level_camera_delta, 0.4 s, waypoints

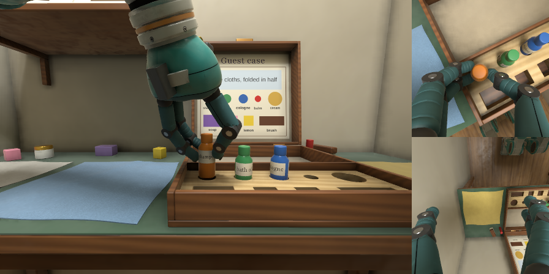R 420 -252 102, 0 100 0, -100 0 0, 126, tips 0 -75 146, 12 74 147, -12 74 147. L 1 48 249, 25 85 46, 87 2 -50, 17, tips 0 17 145, 12 -17 146, -12 -17 146. Base. Head 0 7. Camera 119, 0 12 99, 100 0 0

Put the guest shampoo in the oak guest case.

R500500500500500500500 L500507500500500500486t500478489i500518493m500518492 B500500500 E496503
